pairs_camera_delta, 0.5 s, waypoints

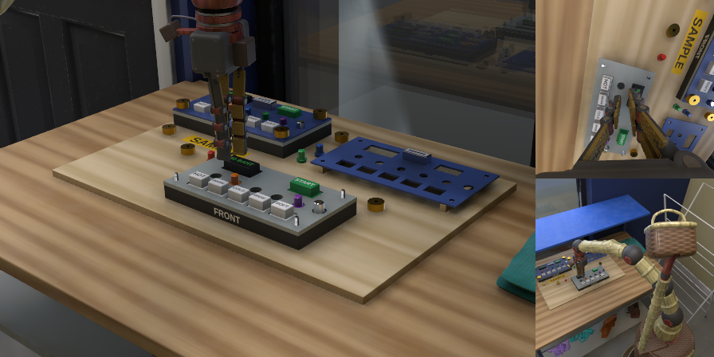R -59 -50 1288, 5 90 43, 40 -41 82, 15. Base. Camera 589, -3 -91 -42

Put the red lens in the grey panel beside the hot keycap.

position x=-31 y=-36 z=+90 rotation rx=-0.4 ry=-52.1 rz=-32.7 grip=+10 | base forward=+0 left=+0 turn_left=+0.0
